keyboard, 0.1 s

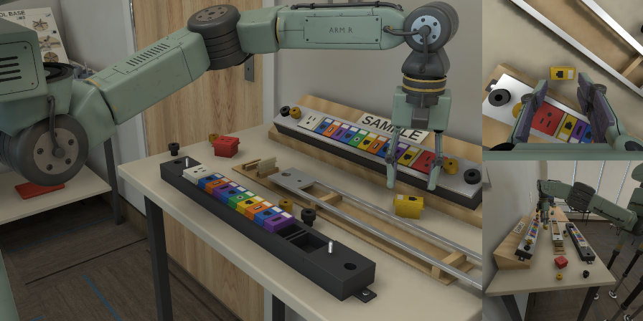R 279 368 760, 0 100 0, -94 0 34, 51. Base. Camera 438, -1 40 92, 100 2 0

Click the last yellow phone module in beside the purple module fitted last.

> f7
